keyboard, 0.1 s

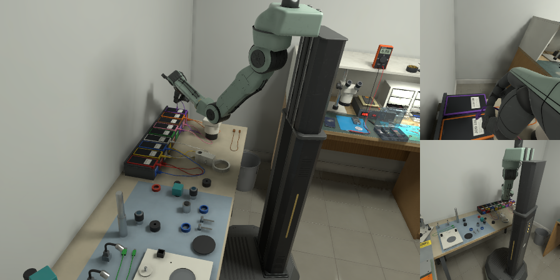R -137 812 1777, -26 94 23, 67 0 75, 0, tips 23 46 129, 26 63 131, 8 54 76, -13 52 68. Base. Camera 1745, 3 52 86, 100 -6 0

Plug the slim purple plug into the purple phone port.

> a5 f6 w3
